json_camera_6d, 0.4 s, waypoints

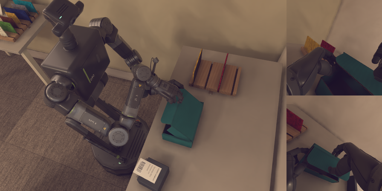R 146 17 1142, 28 58 77, 88 18 -45, 44, tips 15 18 124, 23 77 125, 7 76 125, -10 40 66, -22 39 60. L 212 -9 1250, 82 56 -10, -57 82 -5, 0, tips 17 -38 124, 24 -55 125, 6 -49 124, -10 -43 56, -22 -42 51. Base. Camera 1174, -12 -54 -83
{"right": {"position": [0.146, 0.017, 1.142], "rotation": [0.395, -0.796, 0.458, 0.877, 0.177, -0.448], "gripper": 0.044, "thumb": [0.015, 0.018, 0.124], "index": [0.023, 0.077, 0.125], "middle": [0.007, 0.076, 0.125], "ring": [-0.010, 0.040, 0.066], "little": [-0.022, 0.039, 0.060]}, "left": {"position": [0.212, -0.009, 1.250], "rotation": [-0.052, -0.100, -0.994, -0.569, 0.821, -0.053], "gripper": 0.000, "thumb": [0.017, -0.038, 0.124], "index": [0.024, -0.055, 0.125], "middle": [0.006, -0.049, 0.124], "ring": [-0.010, -0.043, 0.056], "little": [-0.022, -0.042, 0.051]}, "base": [0.000, 0.000, 0.000]}

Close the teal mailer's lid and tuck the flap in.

{"right": {"position": [0.168, 0.012, 1.170], "rotation": [0.363, -0.806, 0.468, 0.909, 0.195, -0.369], "gripper": 0.044, "thumb": [0.015, 0.017, 0.124], "index": [0.023, 0.077, 0.125], "middle": [0.007, 0.076, 0.125], "ring": [-0.010, 0.040, 0.066], "little": [-0.021, 0.039, 0.060]}, "left": {"position": [0.214, -0.007, 1.252], "rotation": [-0.050, -0.087, -0.995, -0.573, 0.818, -0.042], "gripper": 0.000, "thumb": [0.009, -0.057, 0.116], "index": [0.021, -0.041, 0.119], "middle": [0.006, -0.048, 0.124], "ring": [-0.010, -0.043, 0.056], "little": [-0.021, -0.042, 0.051]}, "base": [0.000, 0.000, 0.000]}
